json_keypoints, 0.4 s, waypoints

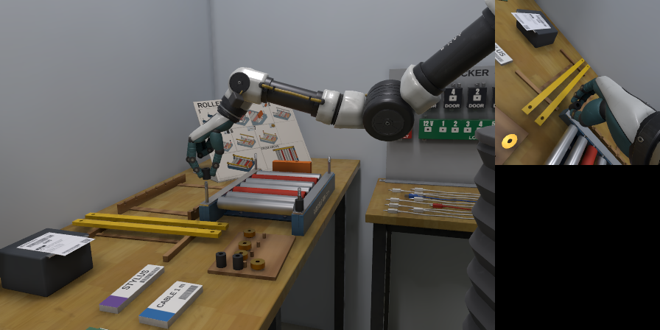R 583 -476 144, 0 1 -100, 100 -5 0, 10, tips 15 35 124, 24 61 126, 6 60 125, -10 43 56, -22 42 51. Base. Camera 459 504 380, 3 -97 -22, -100 -2 -4
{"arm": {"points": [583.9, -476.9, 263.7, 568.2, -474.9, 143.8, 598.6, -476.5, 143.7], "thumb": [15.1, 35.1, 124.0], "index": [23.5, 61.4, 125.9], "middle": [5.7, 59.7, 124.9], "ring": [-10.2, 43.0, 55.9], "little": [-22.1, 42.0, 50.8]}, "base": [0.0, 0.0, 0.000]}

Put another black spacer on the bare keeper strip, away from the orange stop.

{"arm": {"points": [594.2, -513.3, 253.4, 584.1, -511.4, 133.5, 603.7, -515.2, 133.4], "thumb": [17.1, 54.7, 117.0], "index": [21.4, 49.0, 121.8], "middle": [6.2, 52.6, 121.5], "ring": [-10.6, 42.0, 56.3], "little": [-21.7, 42.0, 50.7]}, "base": [0.1, 0.1, 0.001]}
